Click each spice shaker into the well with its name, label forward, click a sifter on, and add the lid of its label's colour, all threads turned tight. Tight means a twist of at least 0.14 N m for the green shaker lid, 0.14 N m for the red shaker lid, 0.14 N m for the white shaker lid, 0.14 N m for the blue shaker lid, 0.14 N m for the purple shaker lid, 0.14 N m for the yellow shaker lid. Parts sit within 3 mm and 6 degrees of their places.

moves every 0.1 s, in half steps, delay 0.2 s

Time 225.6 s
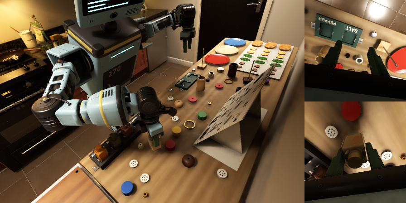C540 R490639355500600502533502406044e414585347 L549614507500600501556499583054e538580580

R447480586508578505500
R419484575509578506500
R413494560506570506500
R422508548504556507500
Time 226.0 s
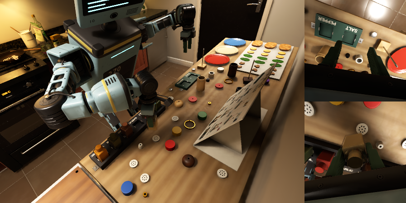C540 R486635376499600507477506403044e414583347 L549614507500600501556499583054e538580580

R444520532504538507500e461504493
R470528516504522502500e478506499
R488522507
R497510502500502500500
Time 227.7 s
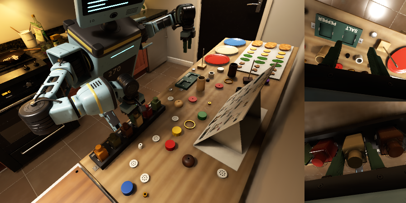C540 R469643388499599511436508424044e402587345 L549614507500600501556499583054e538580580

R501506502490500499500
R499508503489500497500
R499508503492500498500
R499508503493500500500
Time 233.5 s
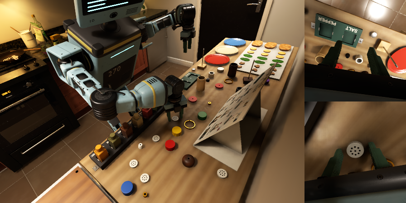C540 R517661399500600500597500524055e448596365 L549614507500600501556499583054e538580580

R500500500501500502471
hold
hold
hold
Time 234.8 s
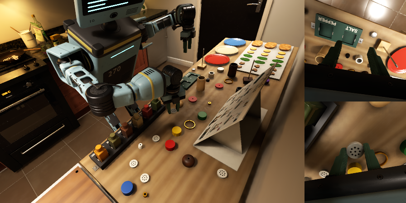C540 R514646402500600500595500530034e448589364 L549614507500600501556499583054e538580580

R427444554499458503500
R431462552499458503500
R442482543501464502500
R461506528501476502500
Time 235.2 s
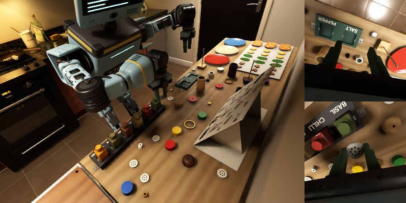C540 R500632413500600499582500557034e444581361 L549614507500600501556499583054e538580580

R481522514501488502500
R494518506
R499506503
hold
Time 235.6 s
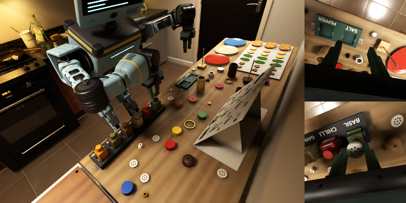C540 R493633418500600500572500569034e443581360 L549614507500600501556499583054e538580580

R500500500
hold
R503506501
R507510503502500499500
R504512502
R500512500
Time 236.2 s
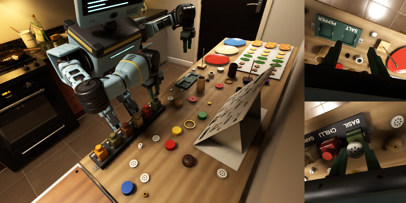C540 R493634418500600500573500569034e443582360 L549614507500600501556499583054e538580580

R500510500
R500508500
R500506500
hold
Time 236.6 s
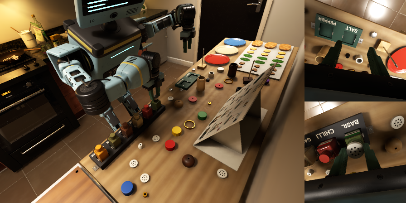C540 R494636419500600500573500569034e443584360 L549614507500600501556499583054e538580580

hold
hold
R500502500
R500506500
R500510500
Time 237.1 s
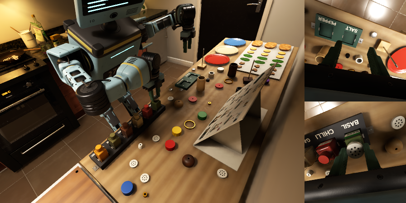C540 R494637419500600500573500569034e443584360 L549614507500600501556499583054e538580580

R500514500
R500518500
R500522500
R500526500
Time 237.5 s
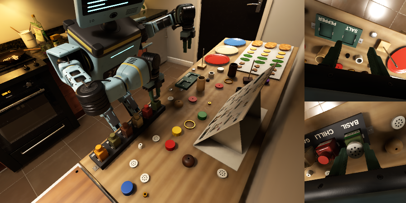C540 R494637419501600500573499569034e443584360 L549614507500600501556499583054e538580580

R499530503
R500500500
R500500500
hold
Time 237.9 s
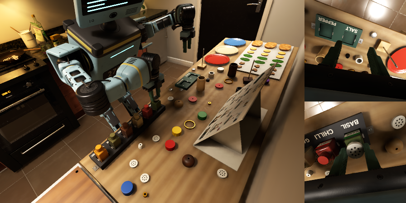C540 R494638418501600500573499569034e443585360 L549614507500600501556499583054e538580580

hold
hold
hold
R501500502500500500514
hold
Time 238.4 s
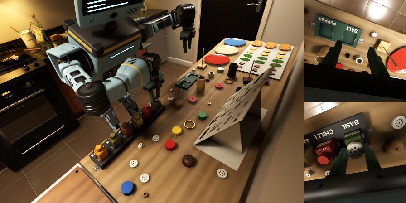C540 R494638418500600500573500569034e443585360 L549614507500600501556499583054e538580580

hold
hold
R500494500
R501476502
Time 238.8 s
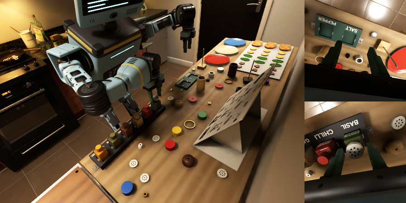C540 R494638419500600500573500569048e443585360 L549614507500600501556499583054e538580580

R509462511
R531462535500500500503
R553472559500500500505
R568492576
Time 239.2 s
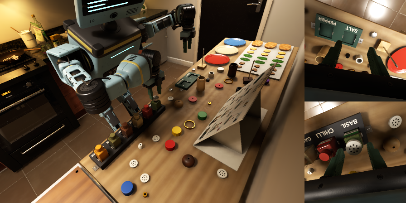C540 R495633420500600500573499569048e444582361 L549614507500600501556499583054e538580580

R571518578498498501500
R561548568
R546570552499500498503
R529584532501500497500
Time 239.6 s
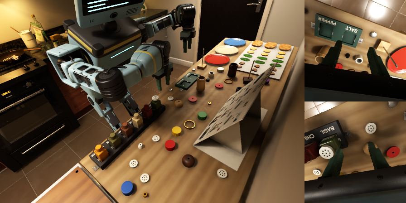C540 R508631435499600500572500569053e459581375 L549614507500600501556499583054e538580580

R515584517
R506566506
R501542502
R500518500
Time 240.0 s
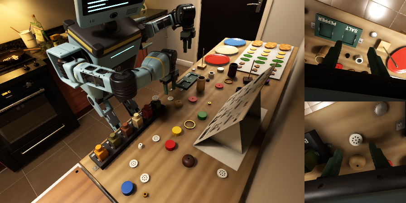C540 R515648443500600500572500569056e466590384 L549614507500600501556499583054e538580580

hold
hold
R499516498
R498532497
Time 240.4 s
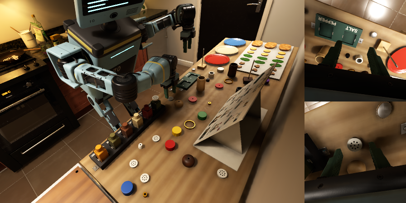C540 R515653443500600500572500569056e466593384 L549614507500600501556499583054e538580580

R499536498
R500532500
R500520500
hold
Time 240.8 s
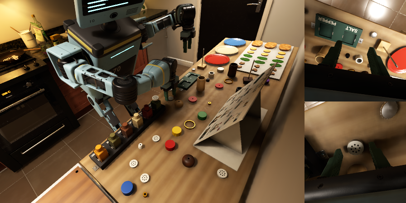C540 R515659442500600500572500569056e465596384 L549614507500600501556499583054e538580580

hold
R500502500502500499469
hold
hold
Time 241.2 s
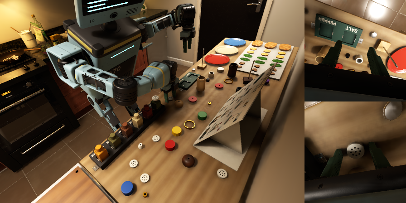C540 R515661442500600499572500569056e465597385 L549614507500600501556499583054e538580580

hold
hold
R503502501500500500500
hold
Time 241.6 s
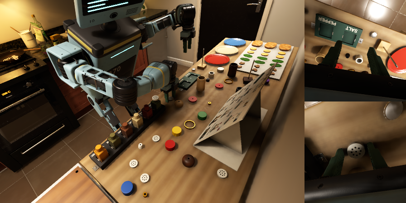C540 R515661442500600500572500569043e465597384 L549614507500600501556499583054e538580580

hold
hold
hold
R500484500
R500460500
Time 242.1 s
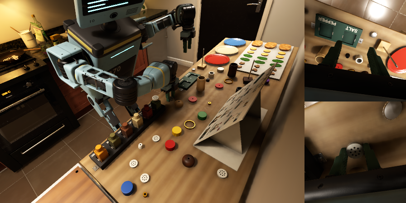C540 R515661442500600500572500569034e465597385 L549614507500600501556499583054e538580580

R499434498e500456493
R494416494
R486404485
R475408471
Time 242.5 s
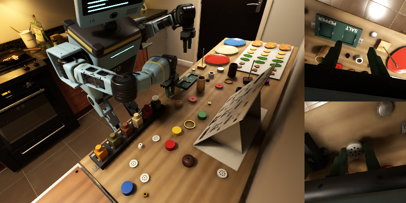C540 R515650442500600500572500569034e465592384 L549614507500600501556499583054e538580580

R459420452501502502500
R445440437
R435462425500502500500
R428480417498502501500
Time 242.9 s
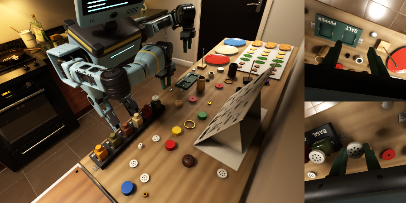C540 R508632434500600501573499569034e460581376 L549614507500600501556499583054e538580580

R426492417499504503500
R427498418
R434510426501502502500
R443520434
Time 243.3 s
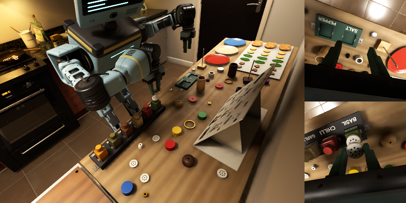C540 R493627417500600500574500567034e444579361 L549614507500600501556499583054e538580580

R462528457500502500500e443512472
R482530478
R493518493
R499506498
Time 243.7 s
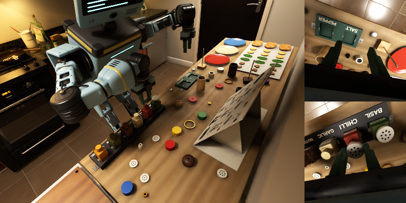C540 R482632405500600501575499566034e427582351 L549614507500600501556499583054e538580580

hold
hold
R502506499
R502512499498500501500
R500514500
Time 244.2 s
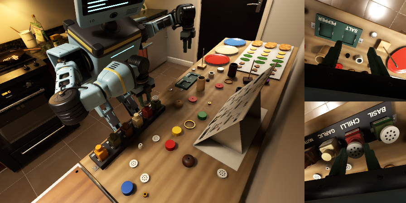C540 R481633404500600500575500566034e426583351 L549614507500600501556499583054e538580580

R500512500
R500510500
R500508500
hold
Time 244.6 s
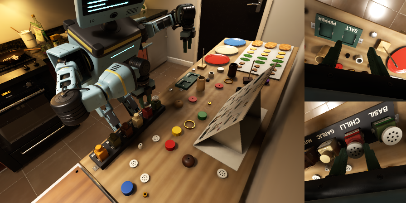C540 R481636404500600500575501566034e426585351 L549614507500600501556499583054e538580580

R500502500
hold
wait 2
R500504500
R500510500
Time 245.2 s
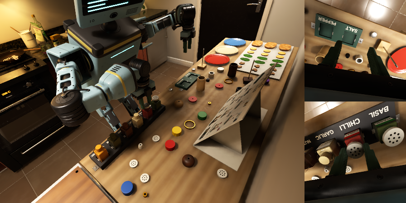C540 R481637404500600500575500566034e426585351 L549614507500600501556499583054e538580580

R500512500
R500518500500500500500
R500522500
R500526500
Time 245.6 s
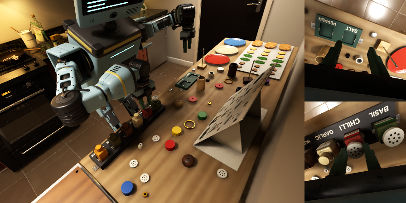C540 R482638404500600499575500566034e426586351 L549614507500600501556499583054e538580580

R500530500
R502500499
hold
hold
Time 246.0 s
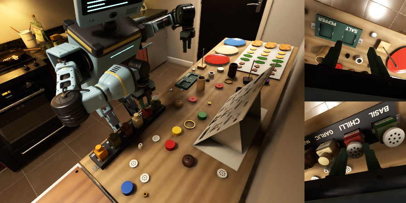C540 R481638404501600499575500566034e426586351 L549614507500600501556499583054e538580580

hold
R502500499
hold
R500500500500500500514
hold
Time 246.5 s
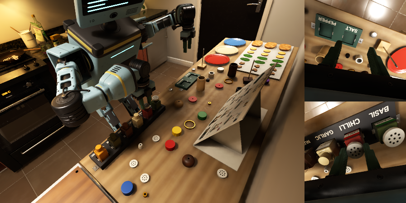C540 R482638404500600499575500566034e426586351 L549614507500600501556499583054e538580580

hold
hold
R500492500
R502478499
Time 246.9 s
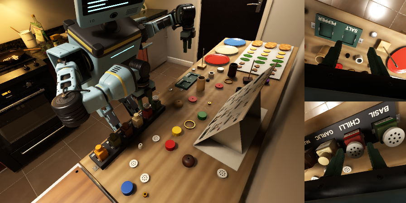C540 R482638404500600499575500566048e426586351 L549614507500600501556499583054e538580580

R507472484
R512480455500502500500
R520498429500504500504
R525524414500504500500
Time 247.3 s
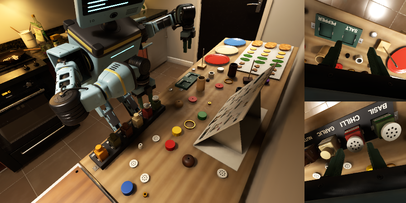C540 R483634401500600500575500566048e426584351 L549614507500600501556499583054e538580580

R527542411500504500504
R527550413500504500500
R525552422499504498500
R520556434499504498500e489516497
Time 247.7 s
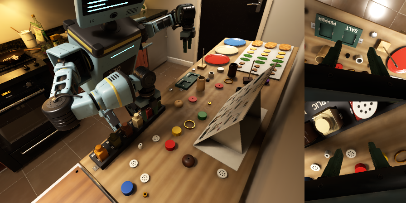C540 R487639383500600500577500563055e419587348 L549614507500600501556499583054e538580580

R514554454
R507542477
R504528491
R501512497
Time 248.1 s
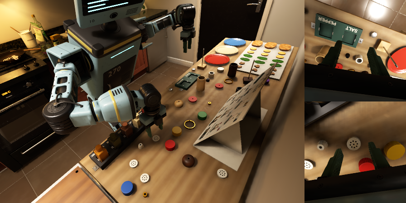C540 R491651370500600500579500562055e417591348 L549614507500600501556499583054e538580580

R500504500
hold
hold
R497514499
R496530498
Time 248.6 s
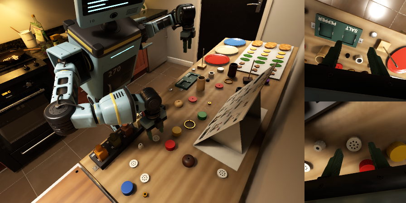C540 R491654369500600500579500562055e417593348 L549614507500600501556499583054e538580580

R496534498
R497530499
R500518500
hold
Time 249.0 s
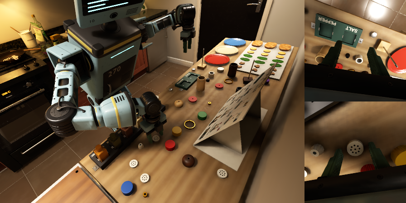C540 R490660369500600500579500562055e417595348 L549614507500600501556499583054e538580580

hold
R498500501501500502471
hold
hold
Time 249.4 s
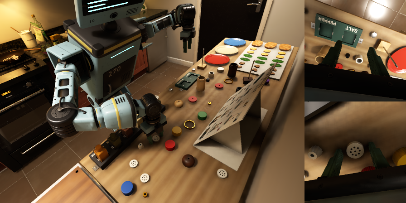C540 R490661369500600500579500562055e417596348 L549614507500600501556499583054e538580580

hold
hold
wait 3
R500482500
R497460499
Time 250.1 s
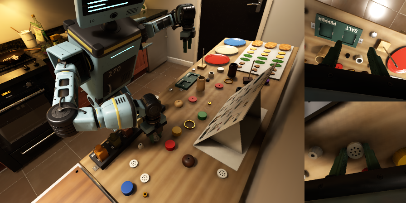C540 R490661369499600500579500562034e417596349 L549614507500600501556499583054e538580580

R489436502
R475422506
R451418509500498500500
R430422512
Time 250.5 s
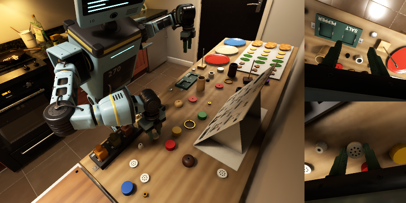C540 R489653369500600500579500562034e415593348 L549614507500600501556499583054e538580580

R413432515500496500500
R405444518e418472492
R407462517501496502500e418480496
R416480516501496502500e426490501
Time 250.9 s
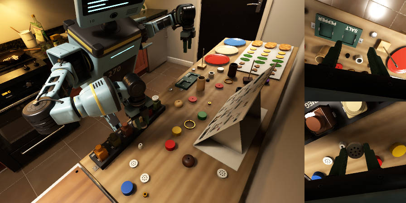C540 R475636372501600500577500563034e403586345 L549614507500600501556499583054e538580580

R443504511
R473520505
R490518504501498502500
R498508501
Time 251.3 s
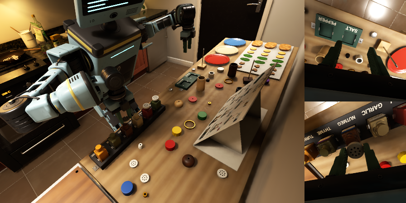C540 R458631375501600500576500565034e387583345 L549614507500600501556499583054e538580580

hold
hold
R498506497
R495512496
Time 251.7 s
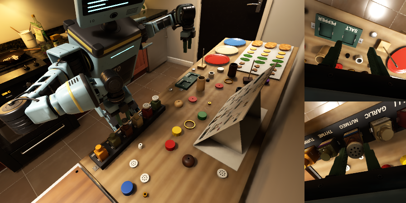C540 R457633376500600500575500566034e386584345 L549614507500600501556499583054e538580580

R496512498
R499510498
R500510500
R500510500
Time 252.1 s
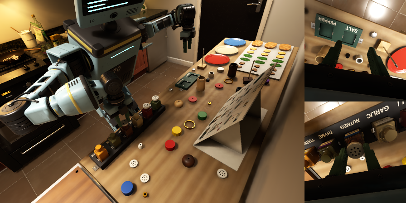C540 R457636375500600500575500566034e385585345 L549614507500600501556499583054e538580580

R500506500
hold
R500500500
hold
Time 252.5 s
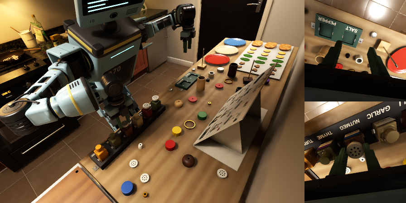C540 R457637375500600500575500566034e385586345 L549614507500600501556499583054e538580580

hold
R500504500
R500510500
R500512500
R500518500
R500522500501500502500
R500526500
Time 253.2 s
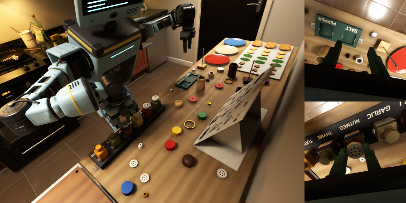C540 R457637375500600500575500566034e385586346 L549614507500600501556499583054e538580580

R501502497500500500500
hold
R500502500
hold
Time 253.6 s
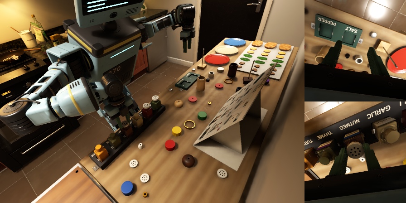C540 R457637375500600499575500566034e386586346 L549614507500600501556499583054e538580580

hold
hold
R500502500501500502500
hold
R500500500
